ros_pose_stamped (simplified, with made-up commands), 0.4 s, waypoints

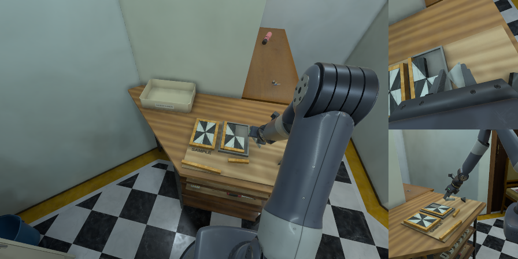R 599 -48 90, 61 -3 -80, -8 -100 -3, 39. Base. Camera 18 166 750, 65 11 -76, 16 -99 0
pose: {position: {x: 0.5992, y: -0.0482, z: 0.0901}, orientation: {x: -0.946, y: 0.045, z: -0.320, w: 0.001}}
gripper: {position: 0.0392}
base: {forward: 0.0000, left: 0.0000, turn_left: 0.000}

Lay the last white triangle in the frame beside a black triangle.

pose: {position: {x: 0.6538, y: 0.0029, z: 0.0915}, orientation: {x: -0.936, y: 0.172, z: -0.305, w: -0.048}}
gripper: {position: 0.0283}
base: {forward: 0.0001, left: 0.0001, turn_left: 0.000}
